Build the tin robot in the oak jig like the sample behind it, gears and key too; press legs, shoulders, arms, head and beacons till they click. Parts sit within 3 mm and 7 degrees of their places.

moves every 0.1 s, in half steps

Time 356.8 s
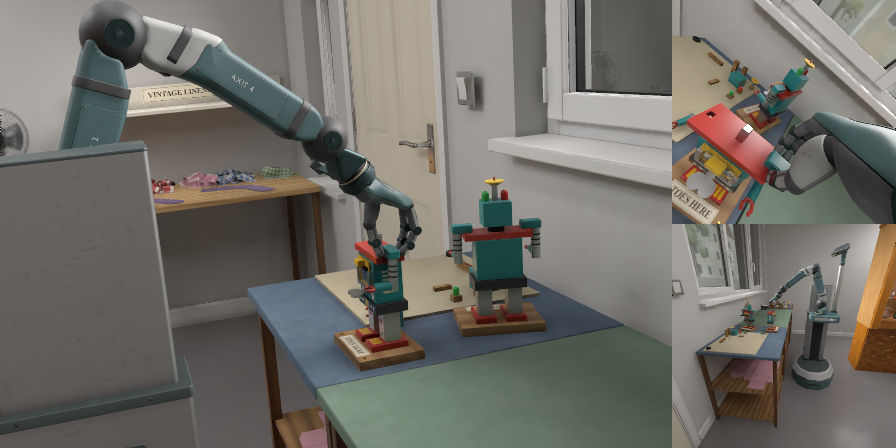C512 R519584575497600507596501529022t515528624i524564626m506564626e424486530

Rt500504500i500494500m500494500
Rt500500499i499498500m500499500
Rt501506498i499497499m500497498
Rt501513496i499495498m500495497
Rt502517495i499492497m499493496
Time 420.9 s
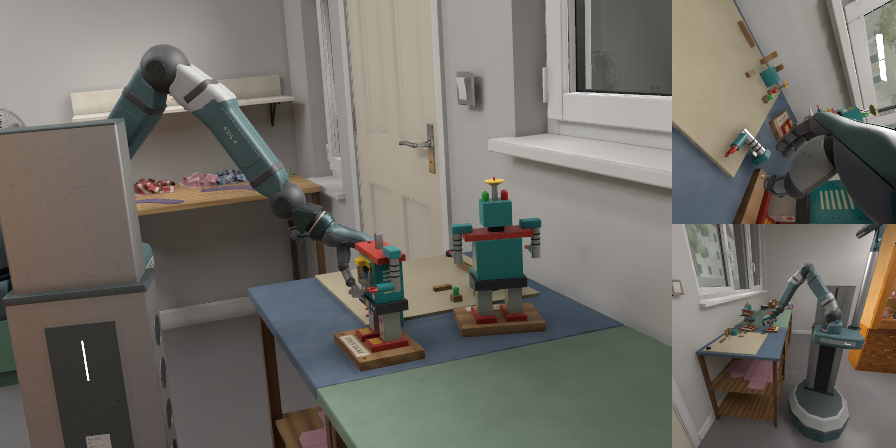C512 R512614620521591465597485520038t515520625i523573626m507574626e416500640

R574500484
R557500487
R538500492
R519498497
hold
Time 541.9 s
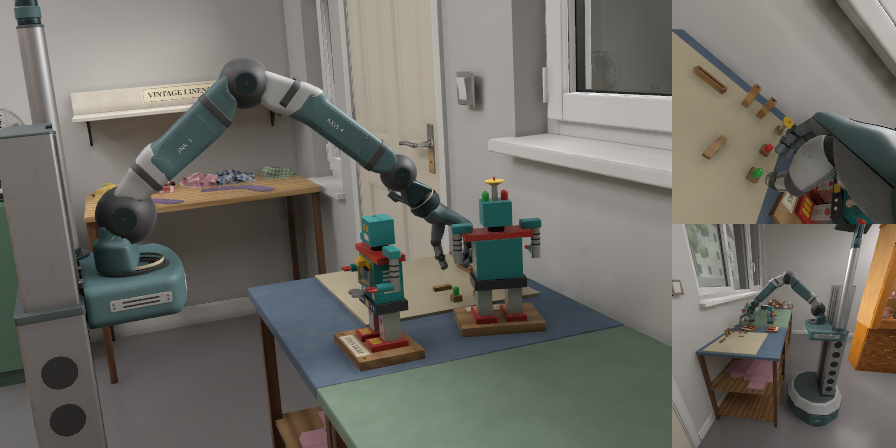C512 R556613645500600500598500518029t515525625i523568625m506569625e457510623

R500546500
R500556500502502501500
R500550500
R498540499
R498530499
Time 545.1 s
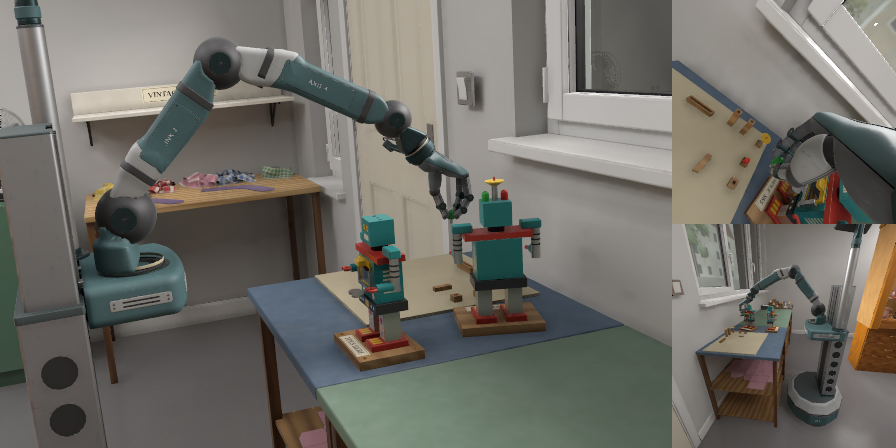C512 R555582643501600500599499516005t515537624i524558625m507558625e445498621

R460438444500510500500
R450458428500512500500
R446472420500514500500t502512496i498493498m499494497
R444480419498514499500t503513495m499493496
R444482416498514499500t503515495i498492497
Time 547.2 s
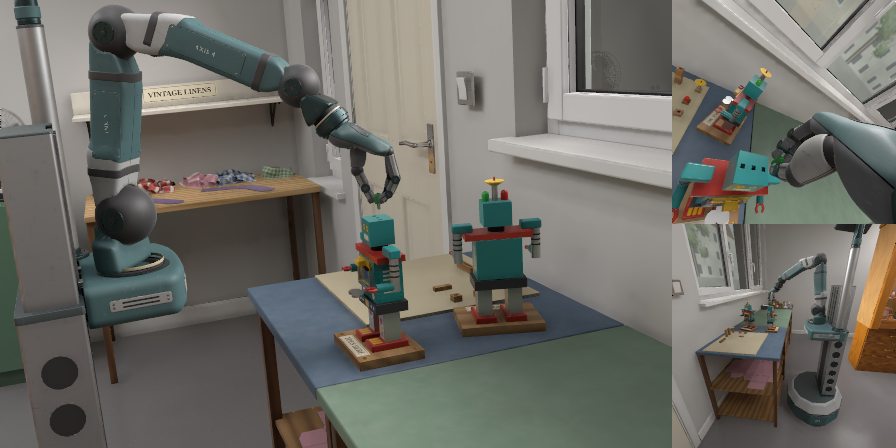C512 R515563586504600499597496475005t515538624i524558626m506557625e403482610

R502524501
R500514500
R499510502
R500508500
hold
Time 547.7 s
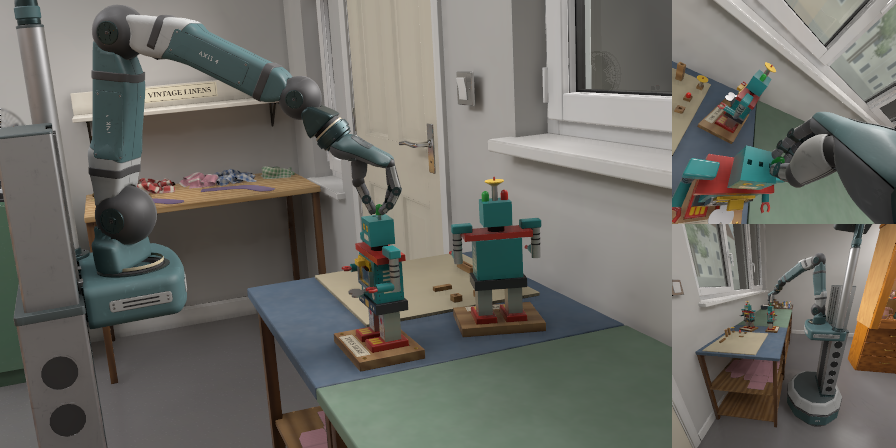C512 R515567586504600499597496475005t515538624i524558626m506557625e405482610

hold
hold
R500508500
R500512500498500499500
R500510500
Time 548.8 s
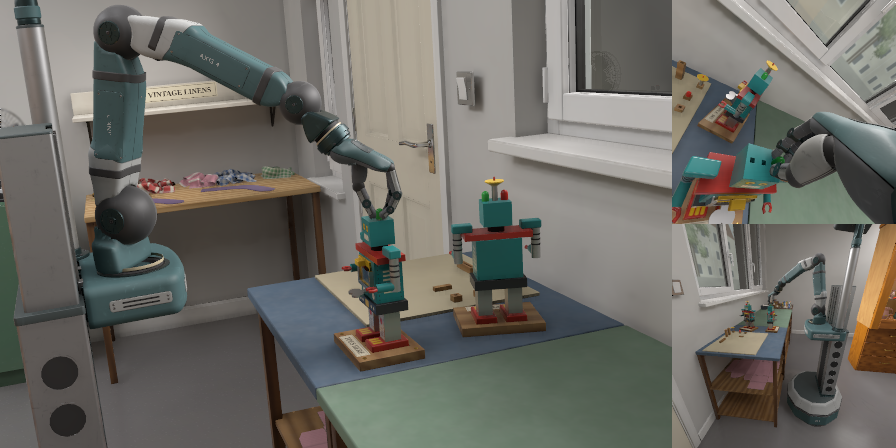C512 R515569586504600499597495476006t515537624i524558625m506558625e405482610

Rt500497500i499504500m500503500
Rt500495500i500505500m500505500
Rt500493500i500506500m500507500
Ri500504500m500505500
Rm500502500
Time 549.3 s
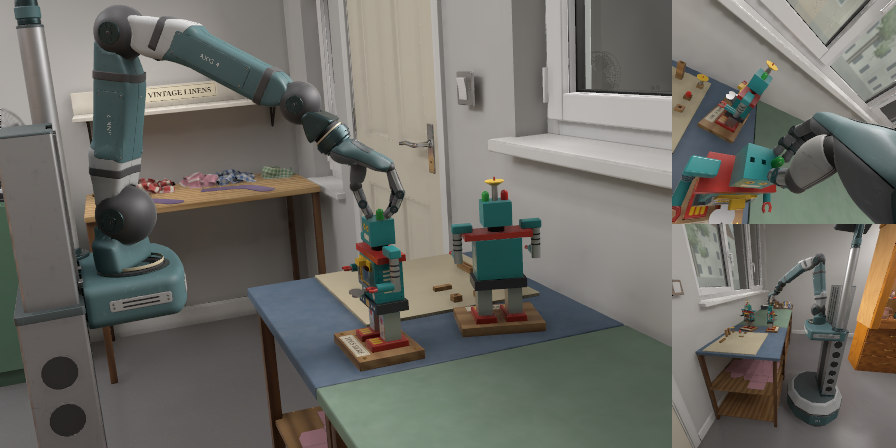C512 R515569586504600499597495476020t515530624i524565625m506565625e405482610

R500496500t501499500
R500480500
R500464500i500499500
R500460500
R500464500m500500501
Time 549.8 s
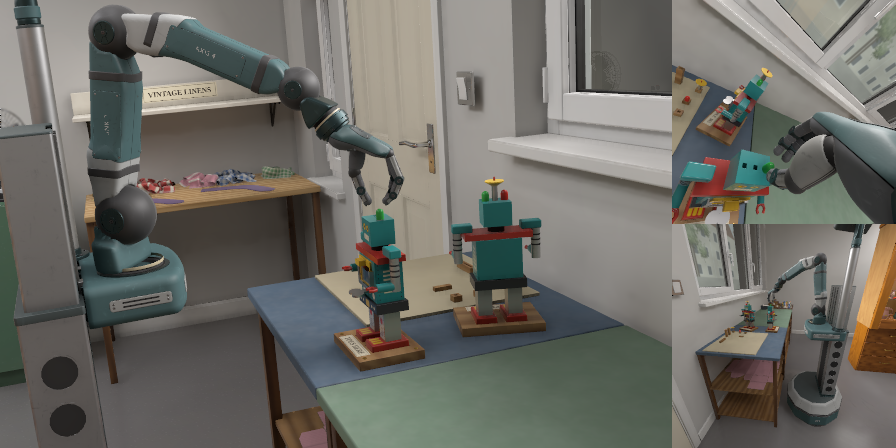C512 R515562586504600499597495476020t515529624i524564625m506565625e403482610

R500480500
hold
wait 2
Rt500490500i500510500m500510500
hold
hold
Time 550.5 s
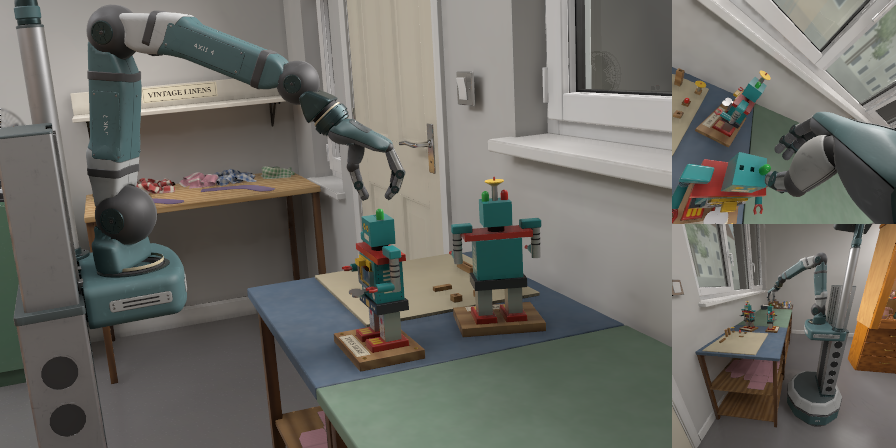C512 R515561586504600499597495476034t515522624i524571625m506572626e402482610

hold
Ri500501500
hold
R491504505498500496500
R476510514499498489500
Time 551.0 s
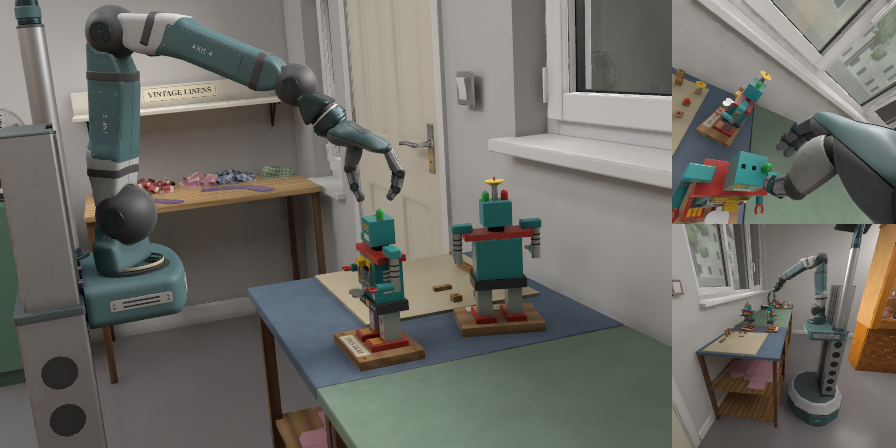C512 R514561587507600498597493476040t515519624i524574625m506575626e401482611

R470516520497498488500
R475522516497498490500
R485524509498498493500
R495522504
R499518502
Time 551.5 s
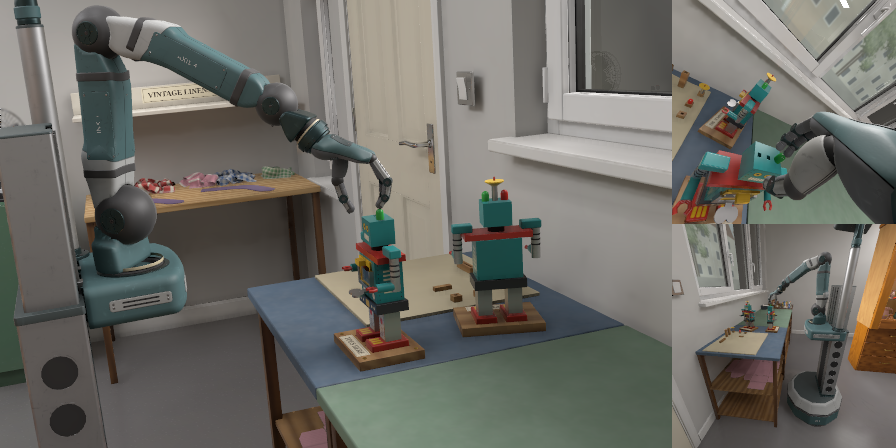C512 R509566590515599497596485478040t515519624i524574625m506575625e395481612

R499520502
R500520503
hold
Rm501499501
R499512502m501499502
R500508503
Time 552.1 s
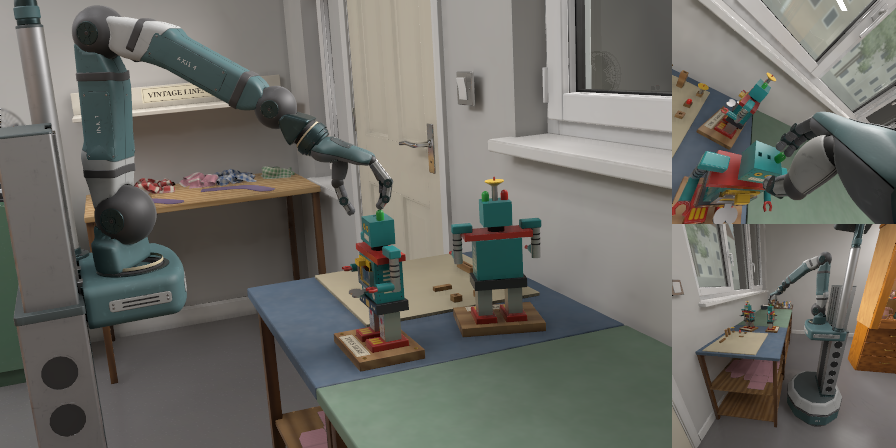C512 R509567589516599496596484478041t515519624i524574625m507575624e395481612

R500504503
R500502503m500499502
R500500503
R502494501
R502484501m500499500
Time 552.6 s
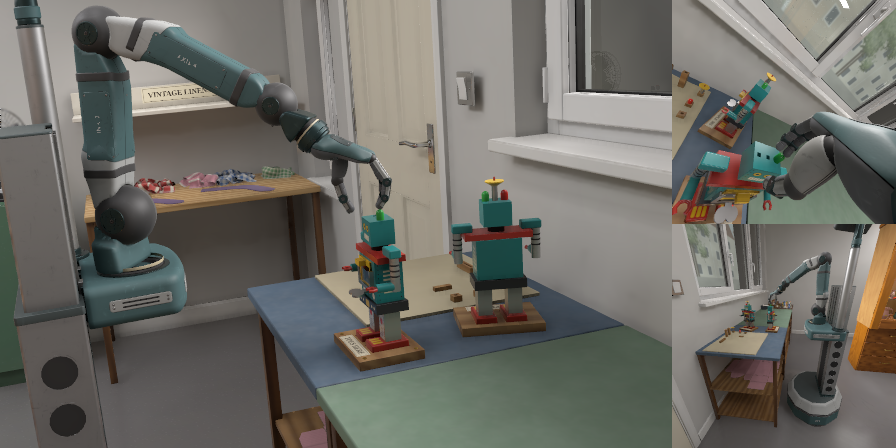C512 R509566590514599497596485478040t515519624i524574625m507574627e395481612

R502474501
R499468502m500500499
R500474500
hold
hold
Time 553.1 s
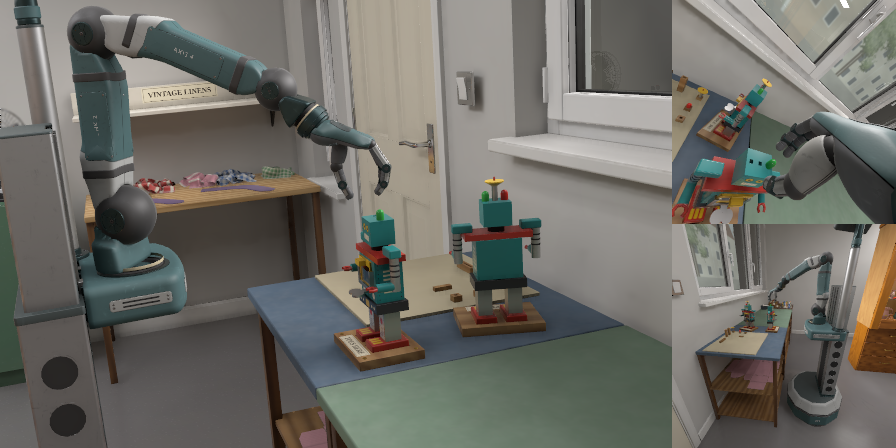C512 R509560590514599497596486478040t515519624i524574625m507574626e393481613

R500500500
hold
R511504511500496500500t500505500i500495500m500495500
R534512531500490503500
R555520550502486504500t500505500
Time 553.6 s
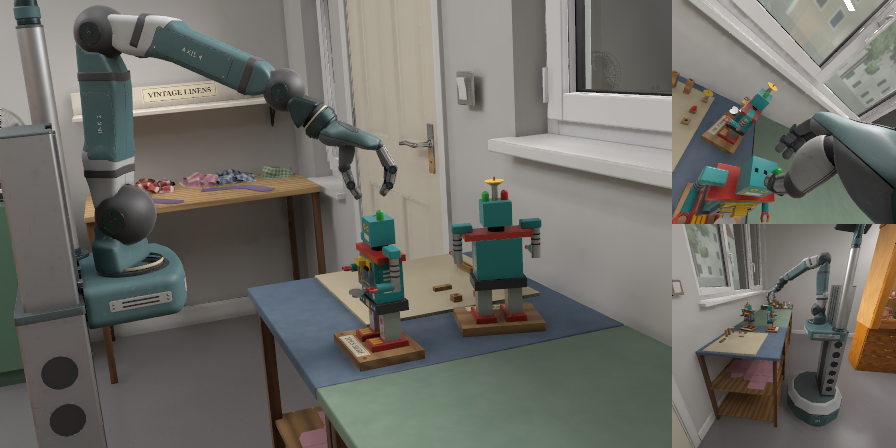C512 R514561594512599497598487482032t515523624i524570625m507570626e396481612

R567526564502484504500t500505499i500497499m500497499
R570526570500482503500t501514497i499493499m499493498
R572526574500482503500t499500500i500500501m499500500
R574528575502484504500t499497501i500502501m500502501
R572528574502486504500
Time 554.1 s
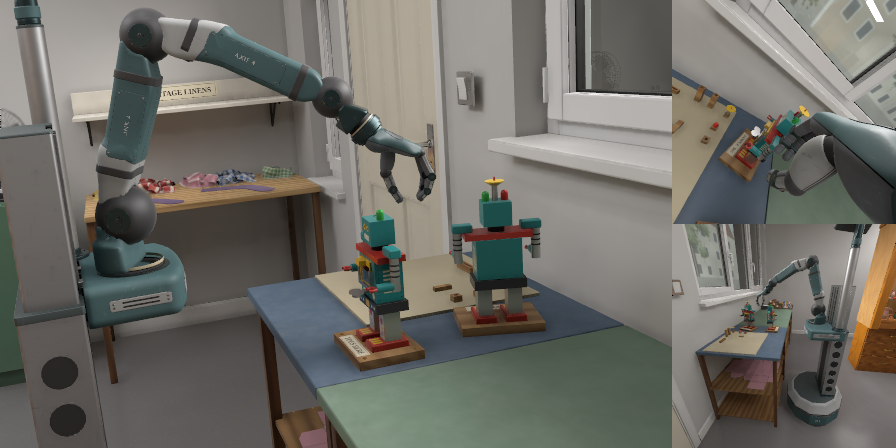C512 R533569612508600500600492498027t515527624i524568626m506568625e416484611

R572526574500486503500
R571526575500486503500t500499500
R572528574500486503500
R572528574500488503500
R572526574500488503500
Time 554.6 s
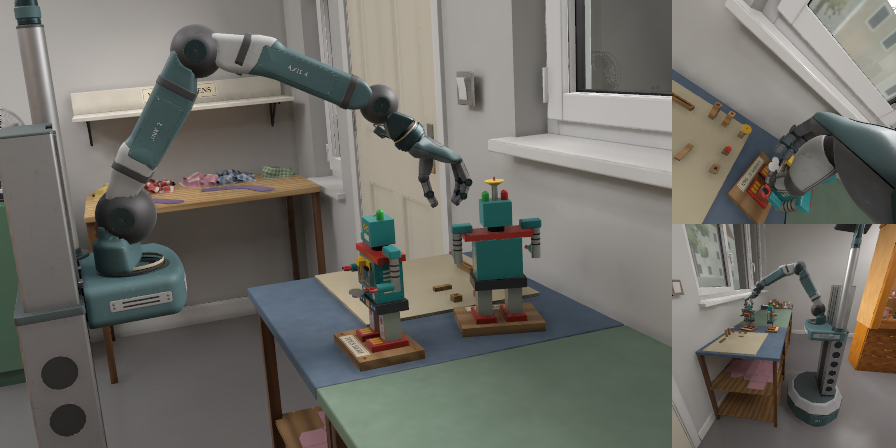C512 R553576632504600500599496510029t515525624i524569626m506569626e438493616

R572526574499490504500
R570534570499490504500
R564548565500492503500
R549566551502494501500
R528586532500496500500
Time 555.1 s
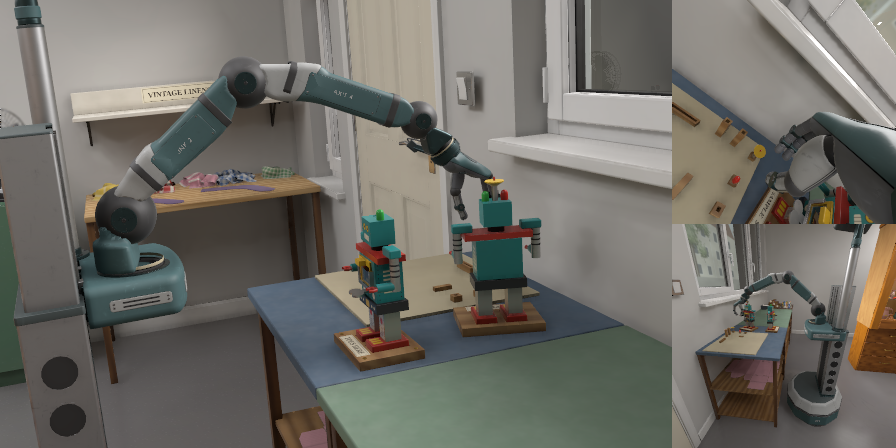C512 R569590648500600500598500518029t515525624i524569626m506569626e457509623

R513596515
R505596506
R502584501
R500564500
R498538499
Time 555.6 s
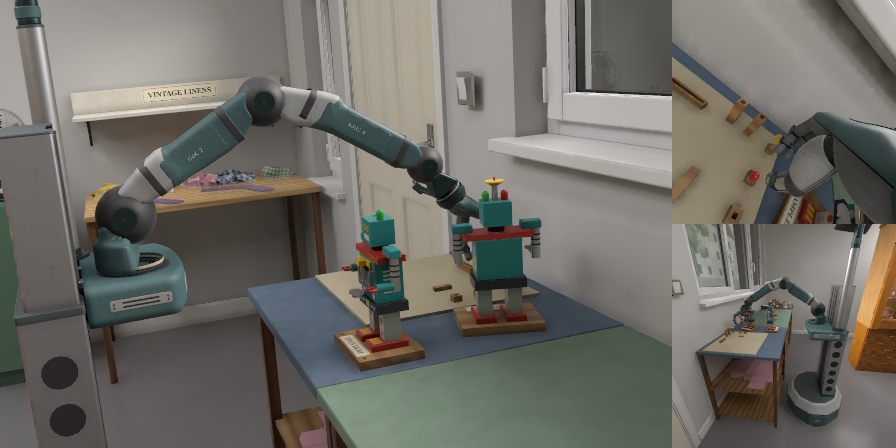C512 R570611649500600500598500518029t515525624i524569626m506569626e464519625

R498516499
hold
hold
R498524499
R496548499
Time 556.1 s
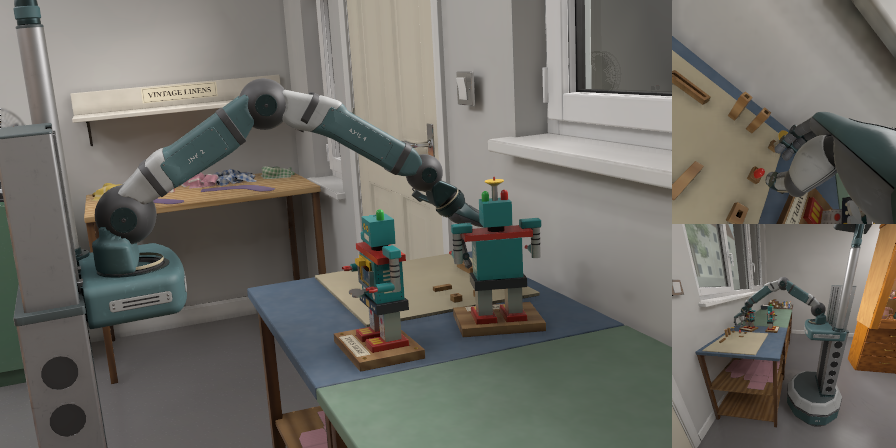C512 R569616649500600500598500518029t515525624i524569626m506569626e465520625

R497556500
R497552500
R498542499
R498530499
R498516499
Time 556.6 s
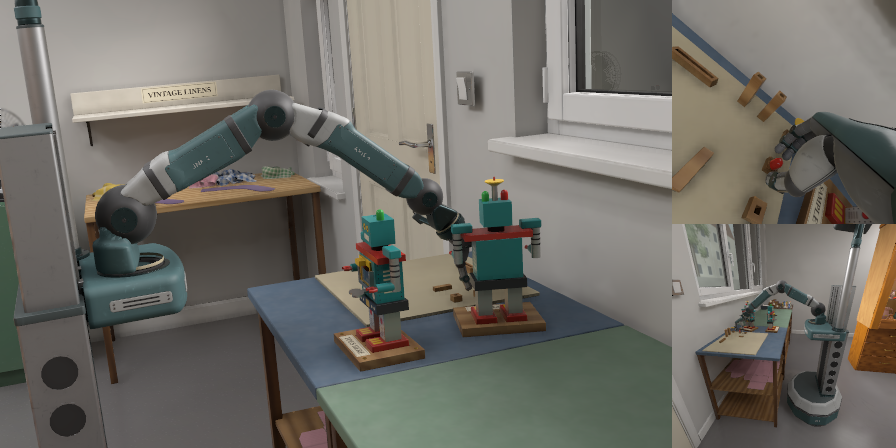C512 R569627648500600500598500518029t515525624i524569626m506569626e469526626

R500504500
hold
hold
Rt500505500i500494499m500494499
hold
Ri500494500m500495500
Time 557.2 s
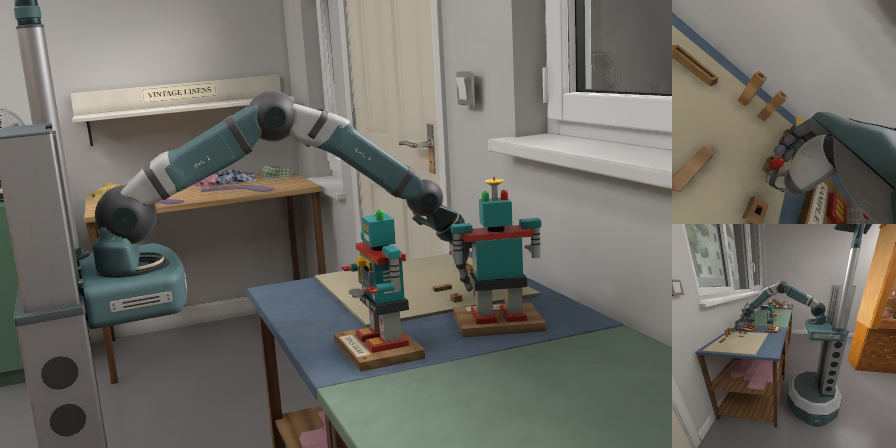C512 R569627649500600500598500518021t515528624i524565625m506565625e469526626

Rt500504500i500496500m500496500
Rt500504500i500496500m500496500
Ri500495500m500495500
Rt500504500i500496500m500495500
Rt500504500i500495500m500495500
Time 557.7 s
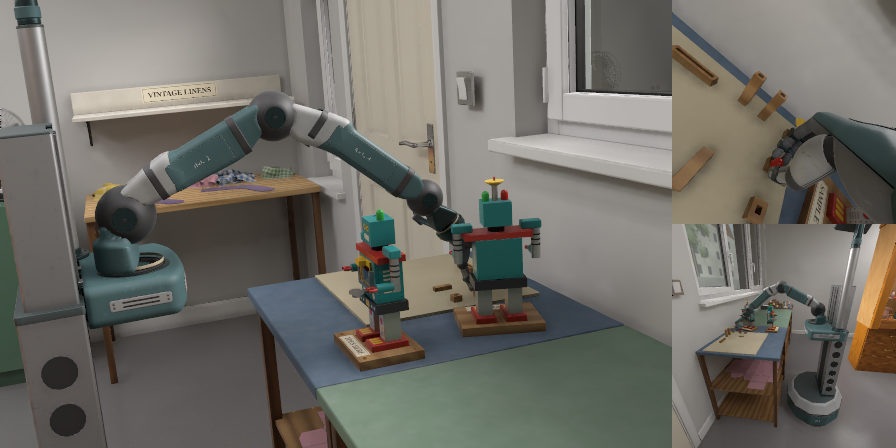C512 R569627649500600500598500518010t515533624i524558625m506558625e469526626

Rt500504500i500495500m500495500
Rt500503499i500498499m500499499
Rt501509497i499497498m500497498
Rt502514495i498494497m499494496
R500496500t502515495
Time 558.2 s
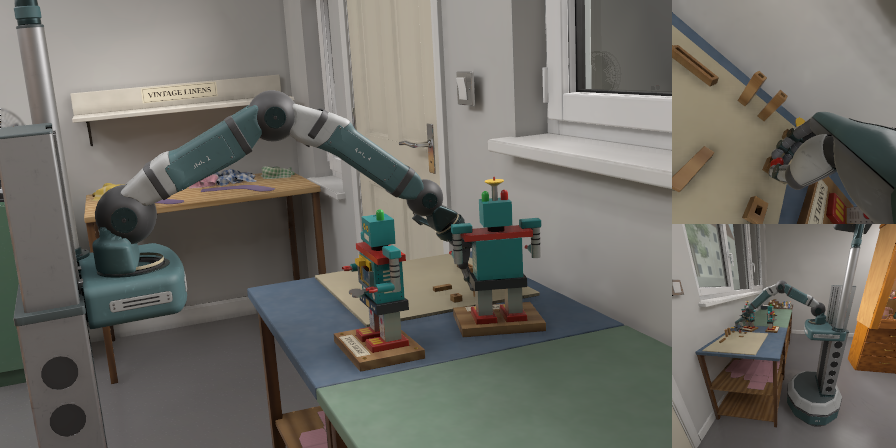C512 R569627649500600500598500518006t515536624i524557625m506557625e469526626

R500476500i498492497m499492497
R500450500m500493497
R498422499
R500404500t501514495
R500396500
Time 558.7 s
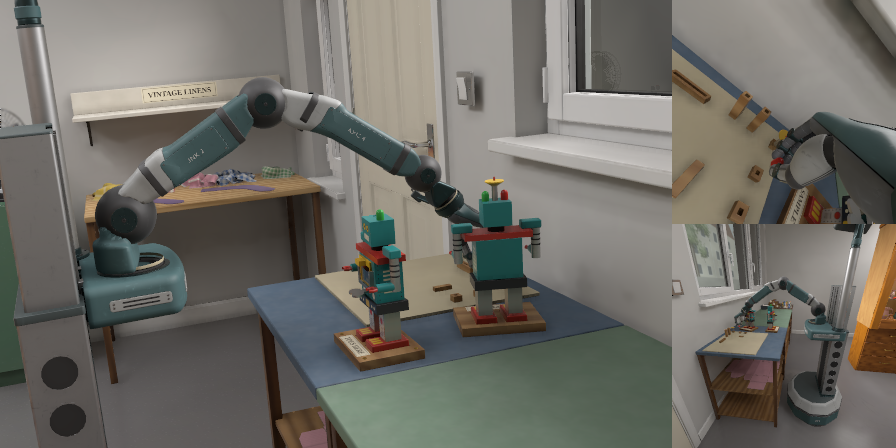C512 R569612648500600500598500518005t515536624i524557625m506556625e464518625

R500394500
R500394500
R497394498
R485400486500502500500
R470410470500504500500
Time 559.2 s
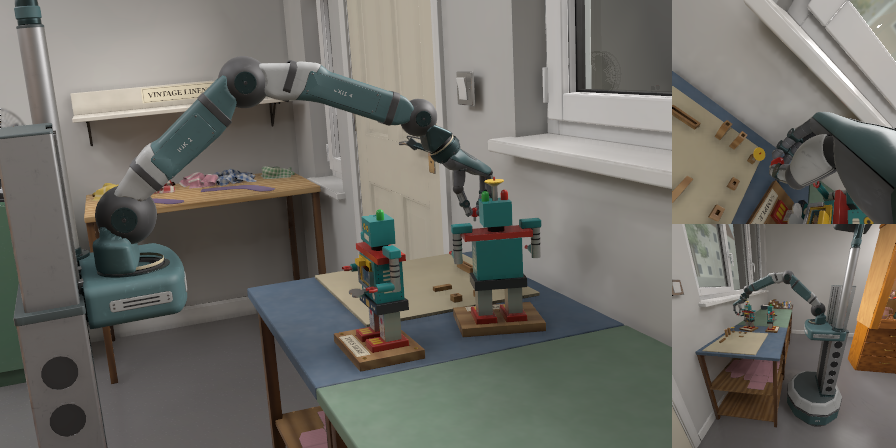C512 R568583647501600500598499518005t515536624i524557625m506556625e455508623

R450434451500508500500
R433458436500510500500
R425472430500510500500
R425480427500510500500
R425482427500512500500
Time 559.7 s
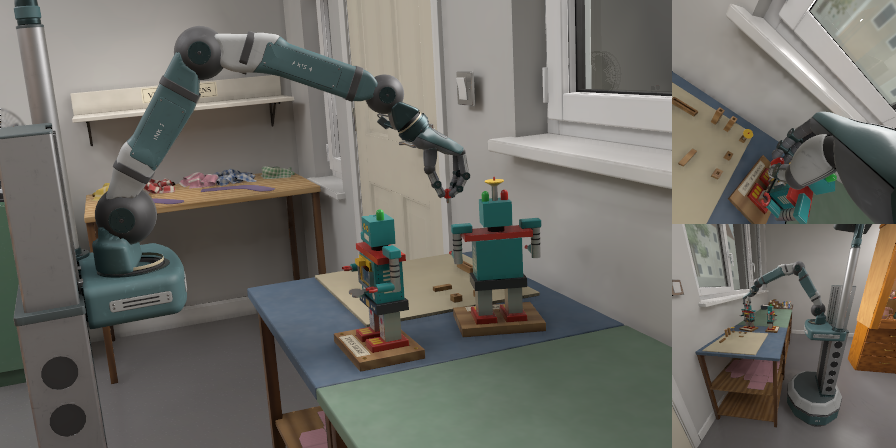C512 R550571631502600500600498509005t515536624i524557625m506556625e437493616

R424482426500512500500
R425482424498514499500
R425482424498514499500
R425480424500516500500
R425480424500516500500
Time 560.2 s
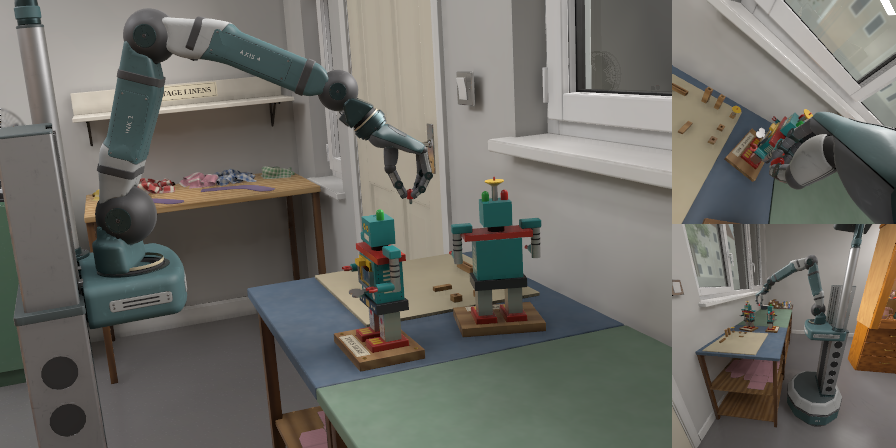C512 R530566612504600500600496496005t515536624i524557625m506556625e416484612

R426482425500516500500
R431484429500516500500
R444486442500514500500
R460490457499510502500
R480496474
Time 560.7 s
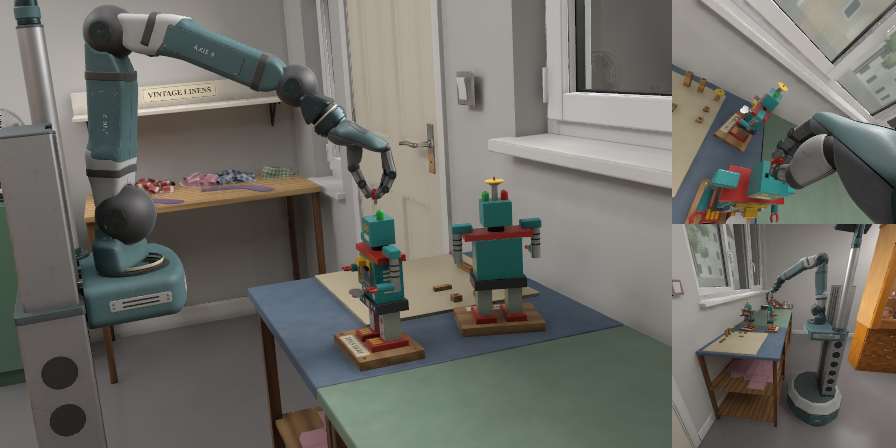C512 R513562596505600500598495483005t515536624i524557625m506556625e400481612

hold
hold
hold
hold
hold
R503514500
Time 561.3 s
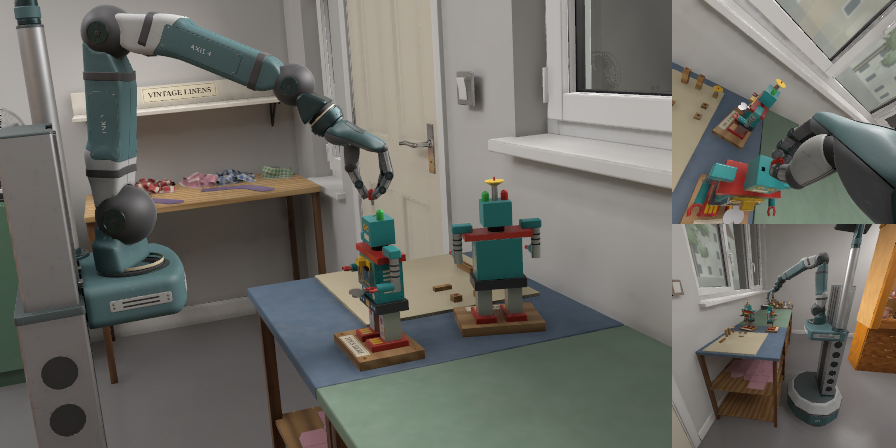C512 R513562595504600499598496482005t515536624i524557625m506556625e399481612

R504528501
R503526502
R502514501500500497500
R500508500
R500506500500500500500
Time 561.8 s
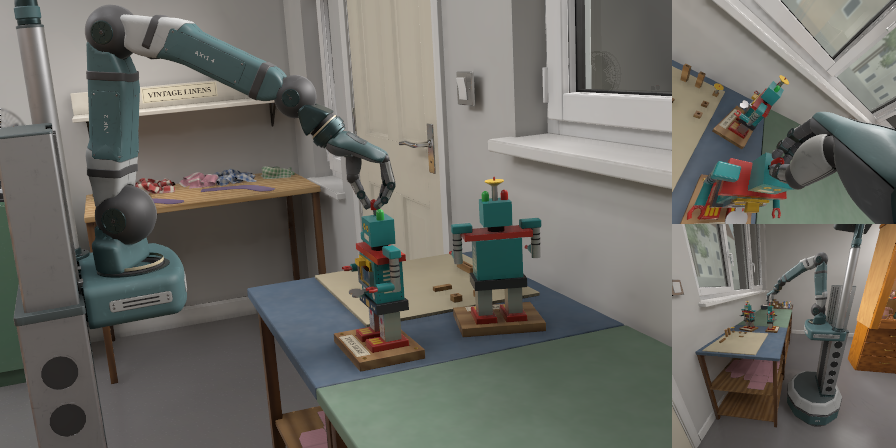C512 R513567595505600499598495482005t515536624i524557625m506556625e401482611

R500504500t500513495
hold
hold
hold
R500508500
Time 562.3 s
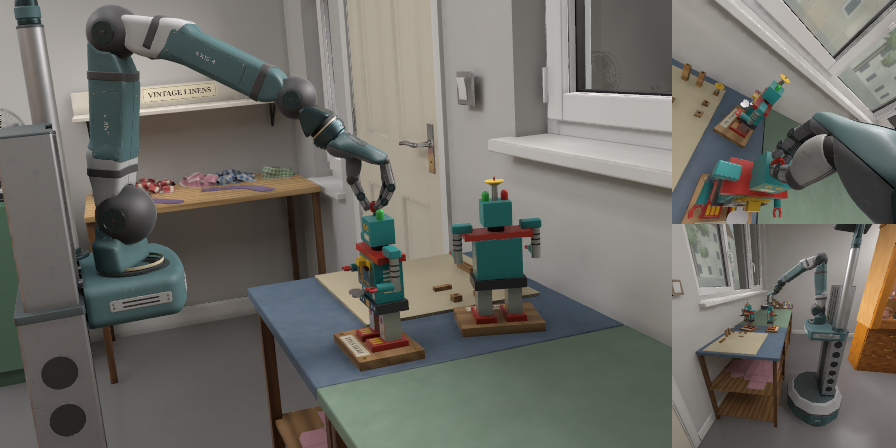C512 R513567595505600499598495482005t515536624i524556625m506556625e402482611

R500512500
R500508500
hold
hold
Rt500510497i499494498m500495498
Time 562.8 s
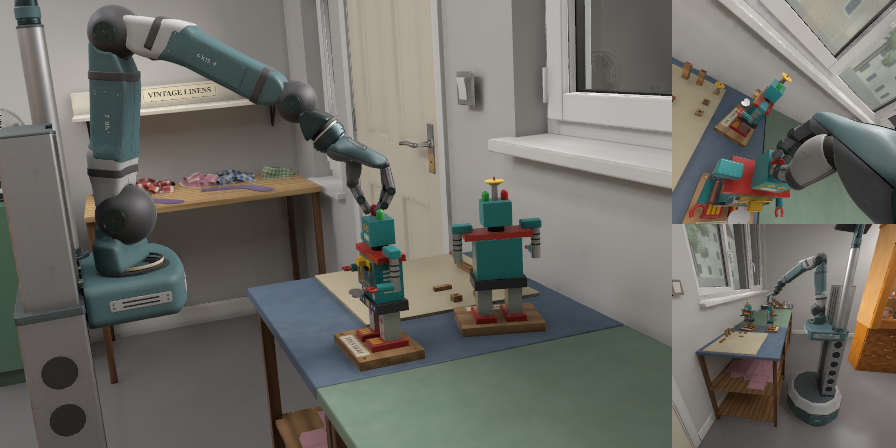C512 R513569595505600499598495482005t515536624i524556625m506556625e402482611

Rt500503499i500498499m500498499
Rt500499500i500501500m500501500
Rt500497500i500504500m500503500
Rt500495500i500505500m500505500
Rt500494500i500507500m500508500
